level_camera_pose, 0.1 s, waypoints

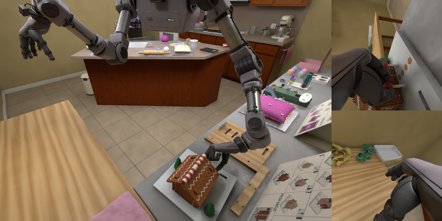R -492 172 620, -2 100 -9, -96 0 26, 96, tips 15 -12 123, 26 105 124, 5 106 125, -16 106 122, -40 102 103. L 181 567 397, -44 72 -53, 83 9 -56, 14, tips 15 -29 124, 21 -56 125, 5 -59 125, -12 -43 56, -28 -40 51. Base. Camera 630, -1 57 82, 100 1 0
R377543405498600491404500526096t500500500i500500500m500500500r500500500l500500500 L545642349456572447583509444014t500500500i500500500m500500500r500500500l500500500 B500500500

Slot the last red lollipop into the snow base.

L545642349456572447583509445014i500499500m500499500r500501501l500501500
